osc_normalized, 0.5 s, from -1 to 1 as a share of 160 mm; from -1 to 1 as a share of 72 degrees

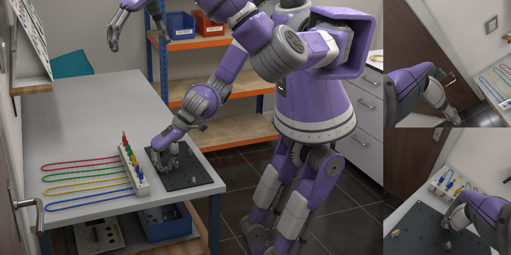R 426 -14 22, 0 0 -100, 100 -5 0, 0, tips 15 37 124, 16 56 125, 6 44 71, -10 41 63. L 536 209 497, 0 0 -100, -100 0 0, 96, tips 15 12 123, 21 -106 124, 4 -106 125, -13 -107 122. Base. Camera 765 1156 773, -31 -84 -45, -94 35 -1

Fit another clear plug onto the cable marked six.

[0.014, 0.000, 0.005, 0.002, -0.001, 0.485, 0.99, -0.002, -0.022, 0.012, -0.006, 0.019, 0.007, 0.000, 0.001, -0.016, 0.000, 0.006, -0.011, 0.000, 0.000, 0.000, 0.000, 0.000, 0.000, -1.00, 0.000, 0.000, 0.000, 0.000, 0.000, 0.000, 0.000, 0.000, 0.000, 0.000, 0.000, 0.000, 0.000, 0.000, 0.000]
